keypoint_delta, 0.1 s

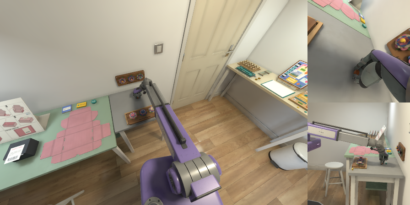R -168 799 727, 0 100 0, -99 0 11, 11, tips 15 34 122, 24 60 122, 6 59 123, -9 31 78, -18 32 70. Base. Camera 816, 0 77 64, 100 0 0

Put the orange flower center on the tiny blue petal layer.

R500496500489501501511501498t500507498i499501500m500496499r500499496l501499496 B500500500
